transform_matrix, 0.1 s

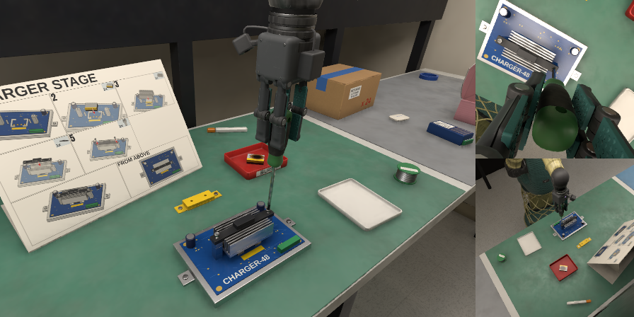R 721 -72 236, 2 1 -100, 42 -91 0, 31. Base. Camera 341 163 440, 79 -34 -51, -38 -92 3
matrix: 0.907 0.422 0.017 0.721 0.422 -0.907 0.008 -0.072 0.019 0.000 -1.000 0.236; gripper: 0.031
base: 0.000 0.000 0.000

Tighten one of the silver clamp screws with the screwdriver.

matrix: 0.887 0.461 0.006 0.720 0.461 -0.887 0.004 -0.072 0.007 -0.001 -1.000 0.238; gripper: 0.022
